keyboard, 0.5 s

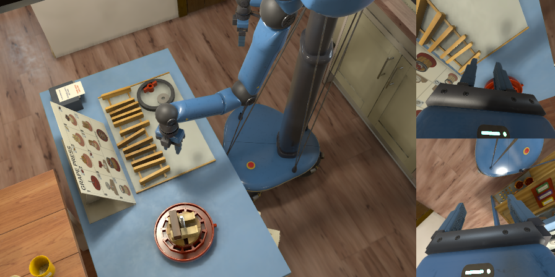R 131 1466 1423, 0 100 0, -7 0 -100, 94. L -159 1398 787, 0 100 -1, 92 -1 -39, 39. Base. Camera 2355, -2 86 51, 100 2 0

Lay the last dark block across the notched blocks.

L> a6 f38 w144 e19
